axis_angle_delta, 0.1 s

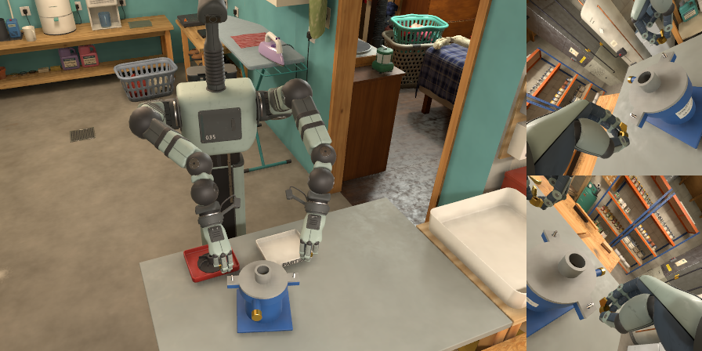R 677 -58 178, 7 1 -100, 99 16 7, 4, tips 12 28 105, 20 47 105, 5 43 105, -8 35 47. L 680 160 180, 7 -3 -100, -91 42 -7, 5, tips 13 -28 105, 19 -47 106, 5 -45 106, -8 -36 47. Base. Camera 1525 -114 1043, -81 15 -57, 19 98 -1

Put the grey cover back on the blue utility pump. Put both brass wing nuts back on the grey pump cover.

right position: 0.3 1.5 -0.8; rotation: -0.06 0.95 -0.32 0.1; gripper: 0.0; thumb: 0.2 1.6 -0.5; index: -0.2 -0.8 -0.4; middle: -0.1 -0.5 -0.3; ring: 0.0 0.1 0.0
left position: 1.6 -2.6 -0.4; gripper: 0.0; thumb: 0.2 -1.5 -0.5; index: -0.2 0.8 -0.3; middle: -0.1 0.8 -0.4; ring: 0.0 0.0 0.0
